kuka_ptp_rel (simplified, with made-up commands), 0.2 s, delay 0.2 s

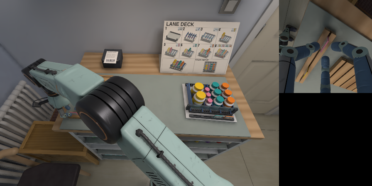R joints -57 55 53 -7 69 59, 350 559 929, 0 -1 -100, 100 1 0, 27, tips 0 -22 147, 19 11 146, -19 11 146. Torso joints 272. Base. Head 3 54. Camera 46 214 1512, 59 3 -81, 5 -100 0

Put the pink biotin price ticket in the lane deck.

PTP_REL {A1 0.18, A2 0.99, A3 0.36, A4 -0.06, A5 -1.37, A6 0.00}
GRIP(27.2)
